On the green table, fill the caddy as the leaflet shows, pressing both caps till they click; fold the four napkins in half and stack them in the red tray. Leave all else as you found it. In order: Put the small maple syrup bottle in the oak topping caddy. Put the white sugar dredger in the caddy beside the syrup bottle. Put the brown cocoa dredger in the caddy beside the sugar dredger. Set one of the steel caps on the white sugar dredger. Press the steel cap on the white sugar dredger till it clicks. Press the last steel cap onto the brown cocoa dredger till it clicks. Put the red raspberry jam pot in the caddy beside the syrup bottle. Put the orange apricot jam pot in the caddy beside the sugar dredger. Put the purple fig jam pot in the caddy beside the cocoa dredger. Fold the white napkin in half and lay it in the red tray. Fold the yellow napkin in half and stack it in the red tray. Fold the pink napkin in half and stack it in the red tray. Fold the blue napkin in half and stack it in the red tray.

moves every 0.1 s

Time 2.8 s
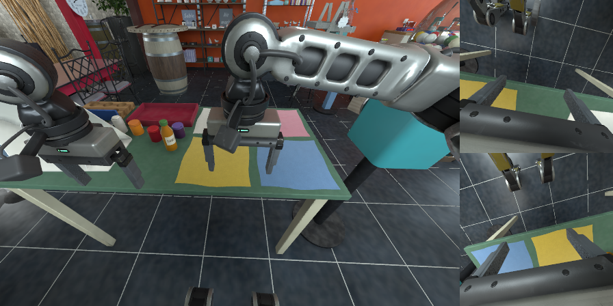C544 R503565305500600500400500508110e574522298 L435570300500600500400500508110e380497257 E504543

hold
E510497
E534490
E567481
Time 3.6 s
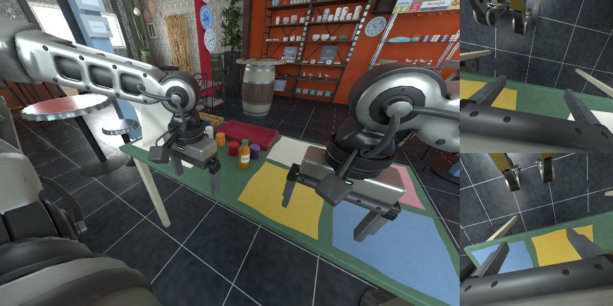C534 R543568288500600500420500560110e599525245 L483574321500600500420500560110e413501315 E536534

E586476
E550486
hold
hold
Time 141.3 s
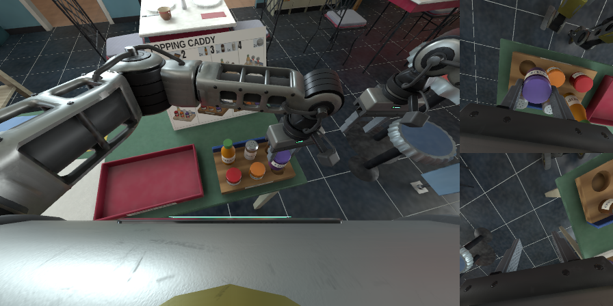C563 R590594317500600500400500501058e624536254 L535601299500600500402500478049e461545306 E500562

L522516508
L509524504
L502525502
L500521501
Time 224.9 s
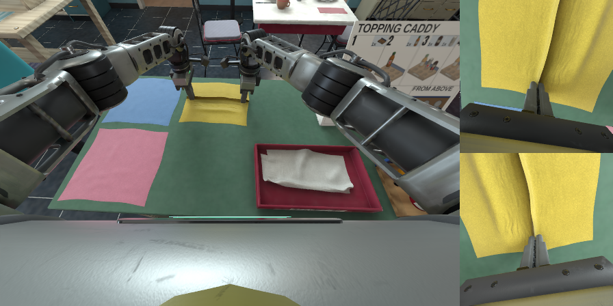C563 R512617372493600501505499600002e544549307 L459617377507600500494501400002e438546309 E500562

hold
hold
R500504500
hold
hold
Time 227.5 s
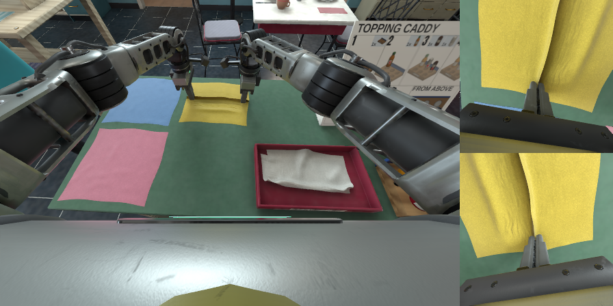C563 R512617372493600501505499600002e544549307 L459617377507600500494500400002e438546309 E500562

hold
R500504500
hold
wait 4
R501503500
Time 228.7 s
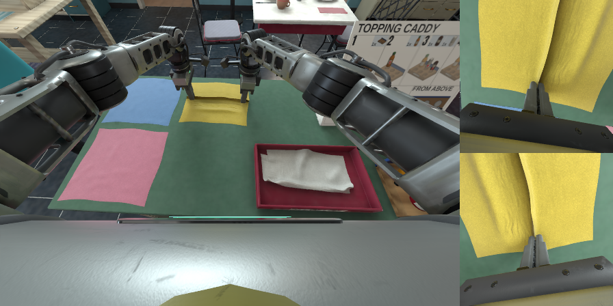C563 R512617372493600501505499600002e544549307 L459617377507600500494500400002e437546309 E500562

R501489501 L500491500
R501484501 L499484500
R500480500 L499479500
R500476500499501500500 L500476500
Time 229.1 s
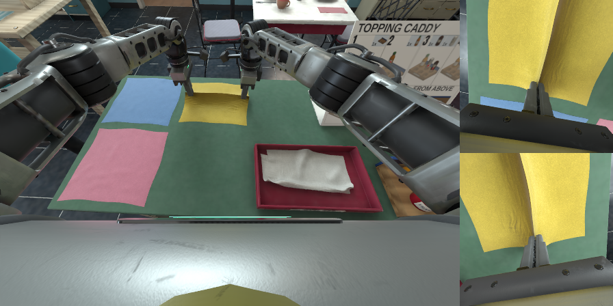C563 R512610372493600501505499600002e548547307 L459611377507600500494500400002e433543309 E500562

R500471500 L500471500
R500468500 L500468500
R500467500 L500467500499500499500
R500467500 L500467500
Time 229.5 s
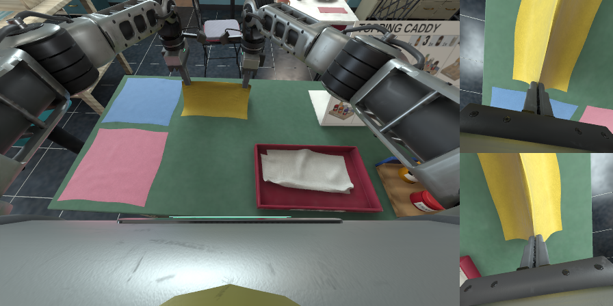C563 R512597372493600500506500600002e551541309 L459598377507600500494500400002e429537310 E500562

R500468500 L499467500
R501467500 L500466500
R502467500 L502466499
R503468500499500500500 L503468498
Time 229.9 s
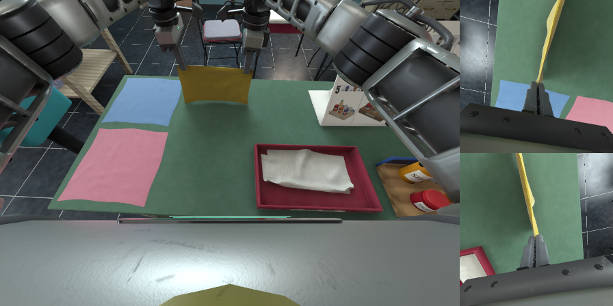C563 R512583372493600500506500600002e552534310 L459583377508600499494500400002e428530310 E500562

R506474498 L506474495
R509480497 L509481493
R510487497 L510488493
R509492497 L508493494
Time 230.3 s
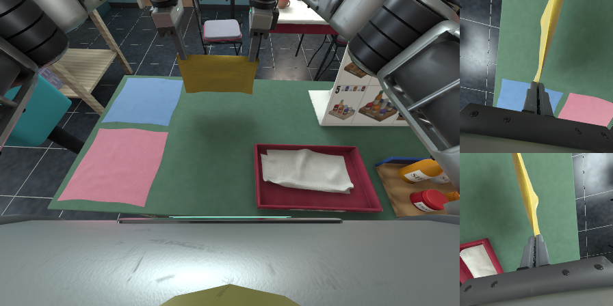C563 R515574371493600500506501600002e556530310 L462574374508600499494500400002e427526310 E500562

R505498498 L504497497
hold
R500501500
R500500500
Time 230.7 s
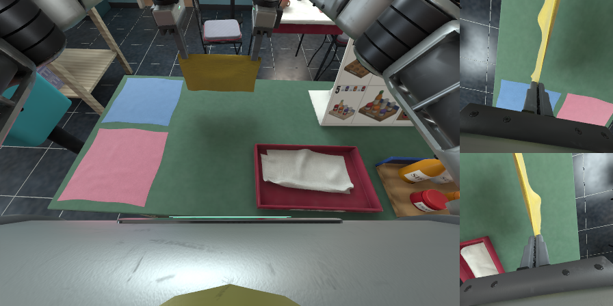C563 R517573370493600499506501600002e557530310 L464573373508600499494500400002e427526310 E500562

hold
hold
hold
B496500498
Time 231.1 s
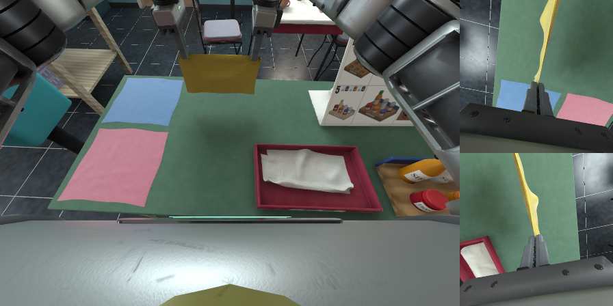C563 R517573370493600499506501600002e557530310 L464573373508600499494500400002e427526310 E500562

B485500491
B473500483
B468501480
B474501484
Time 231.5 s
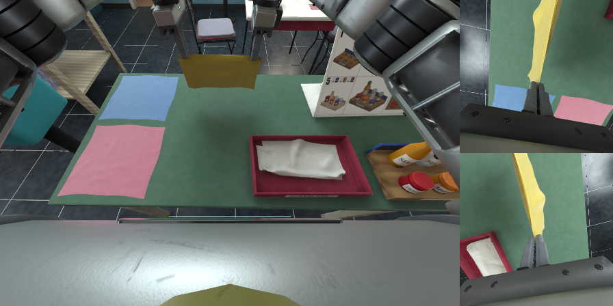C563 R517572371493600500506501600002e557530310 L463573373508600499494500400002e426526310 E500562

hold
hold
hold
hold
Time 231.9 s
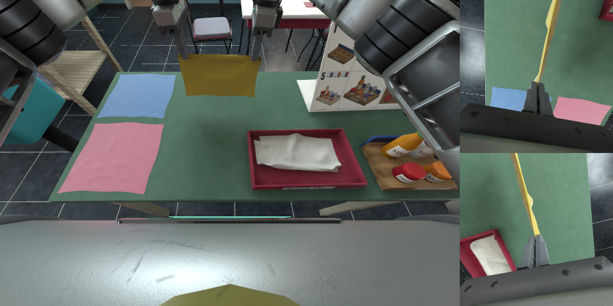C563 R517573370493600499506501600002e557530309 L463573373508600499494500400002e427526309 E500562

hold
hold
L500501500
hold
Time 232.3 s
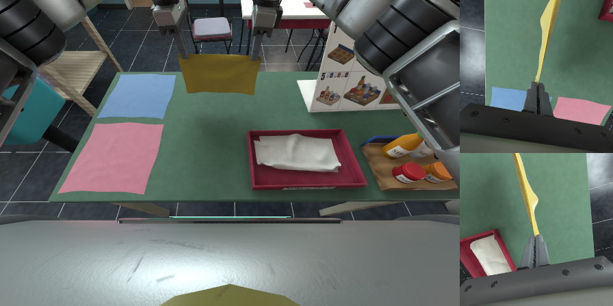C563 R517573370493600499506501600002e557530310 L464573373508600499494500400002e427526310 E500562

hold
hold
hold
hold
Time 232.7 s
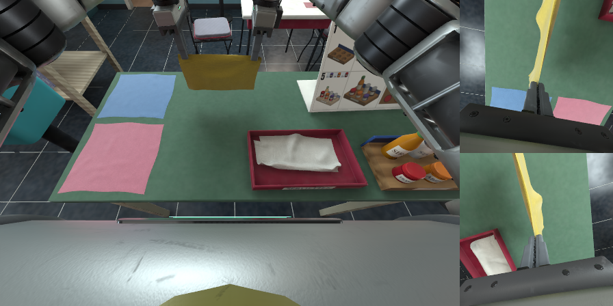C563 R517573370493600499506501600002e557530310 L464573373508600499494500400002e426526310 E500562

hold
hold
hold
hold
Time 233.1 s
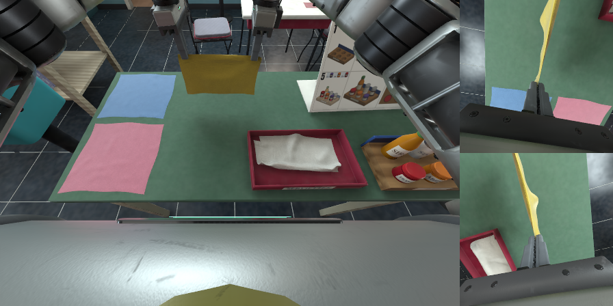C563 R517573370493600499506501600002e557530310 L464573373508600499494500400002e426526310 E500562

hold
hold
hold
hold
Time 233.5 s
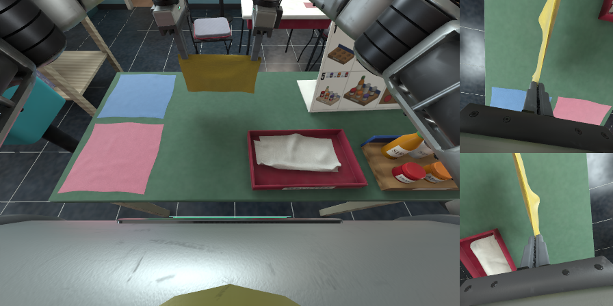C563 R517573370493600499506501600002e557530310 L464573373508600499494500400002e426526310 E500562

hold
hold
hold
hold
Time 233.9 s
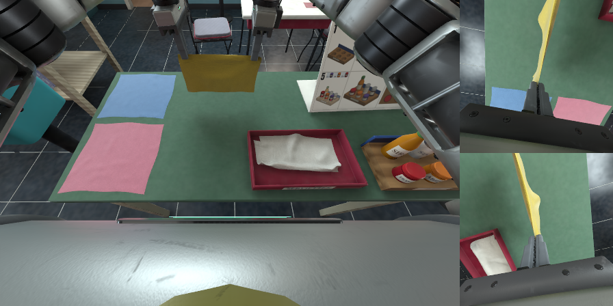C563 R517573370493600499506501600002e557530310 L464573373508600499494500400002e426526310 E500562

hold
hold
hold
hold
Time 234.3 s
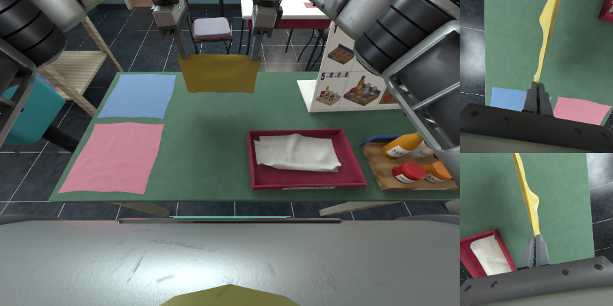C563 R517573370493600499506501600002e557530310 L464573373508600499494500400002e426526310 E500562

hold
hold
hold
hold
hold
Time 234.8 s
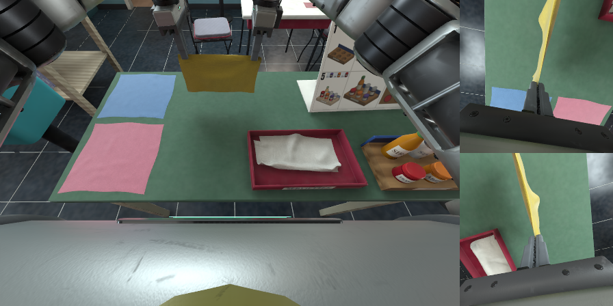C563 R517573370493600499506501600002e557530310 L464573373508600499494500400002e426526310 E500562

hold
hold
hold
R503500499 L503500498
R506500497 L506500497
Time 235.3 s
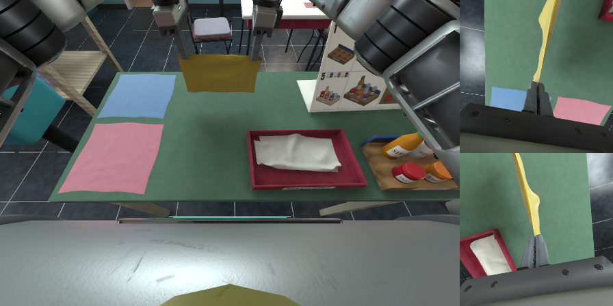C563 R517573370493600500506501600002e558530310 L464573373508600499494500400002e426526310 E500562

R510500495 L510500495
R514500493 L514500493
R517500491 L517500491
R520500490 L520499489
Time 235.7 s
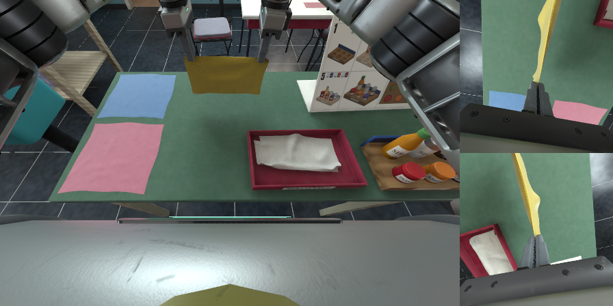C563 R522573368493600500506501600002e566532309 L469573370508600499494500400002e427526310 E500562

R524500488 L524499487
R527500487 L527500486
R529500487 L528500486
R529500486 L528500485
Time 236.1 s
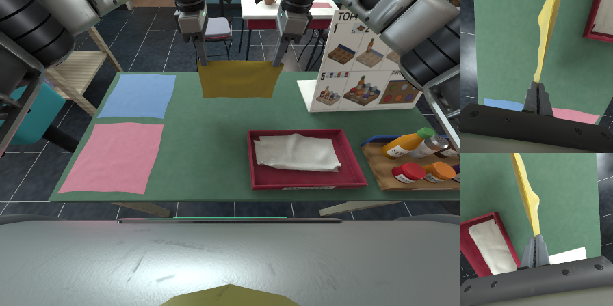C563 R534573362493600500506500600002e579534305 L481573364508600499494500400002e429526310 E500562

R528500486 L527499485
R528499487 L527499485
R529500487 L528499486
R528500486 L528500486
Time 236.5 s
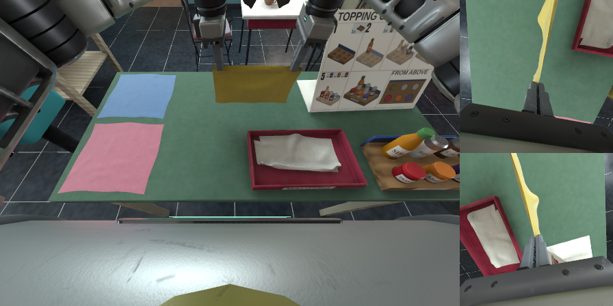C563 R545572357493600500506500600002e590536299 L491573358508600499494500400002e434526311 E500562

R528500486 L527500485
R528500487 L527500485
R528500487 L528499485
R529500486 L528499486
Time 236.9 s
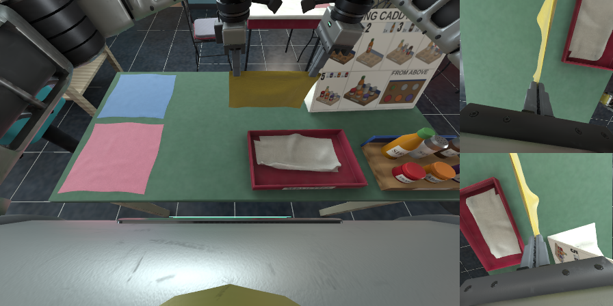C563 R558572350493600500506501600002e600536292 L505573351508600499494500400002e441526311 E500562

R529500486 L527500486
R528500486 L527501485
R528502486 L527501485
R528504486 L527503485
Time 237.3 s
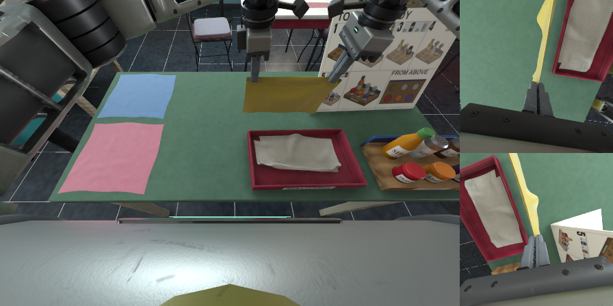C563 R570573344493600500506501600002e609536283 L517573344508600499494500400002e449526311 E500562

R526508486 L525507485
R522513485 L522512485
R515517483 L516517483
R509520480 L509520480
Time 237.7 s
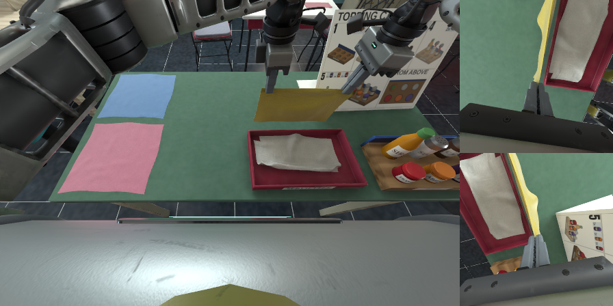C563 R579577338493600500506501600002e615537274 L526576338508600499494500400002e456528310 E500562

R503520477502500500500 L504520477502500500500
R501519475504500500500 L501520475504500500500
R500518475506499500500 L500519474506499500500
R500518475507499500500 L500519475507499500500
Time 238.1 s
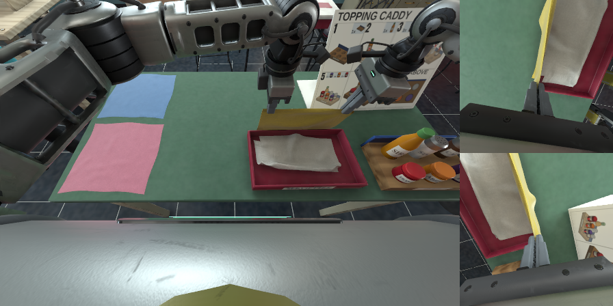C563 R580586327494600505505495600002e621537262 L527586327507600505495505400002e452533310 E500562

R500519475509499500500 L500519475509499500500
R501519475510499500500 L500519474510499500500
R501519475510499500500 L500518475510499500500
R500518475510499500500 L500519475510499500500
